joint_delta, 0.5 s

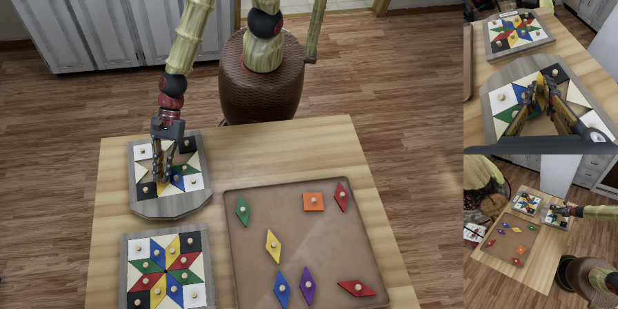R joints 31 4 34 103 104 17 58, 639 -269 54, 70 -9 -70, -11 -99 1, 13. Torso joints 64. Base. Camera 1160 16 1025, -54 -7 -84, -11 99 -1

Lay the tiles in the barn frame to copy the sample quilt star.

R500500500500500500500512 B500500500
